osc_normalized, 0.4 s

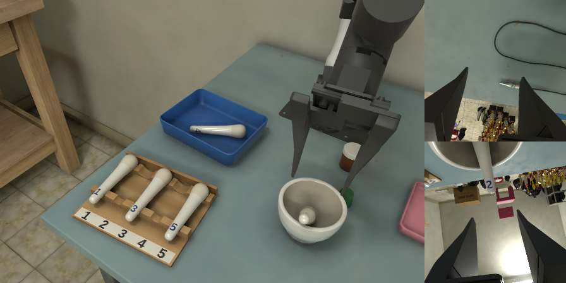R 364 -233 947, 80 9 -60, -11 99 0, 60. L 398 293 909, -2 0 -100, -2 100 0, 75. Camera 692 -185 1278, -62 -40 -67, -56 83 2

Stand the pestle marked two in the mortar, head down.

[-0.123, -0.014, 0.344, 0.011, -0.038, -0.006, -0.60, 0.000, 0.000, 0.000, 0.000, 0.000, 0.000, -1.00]
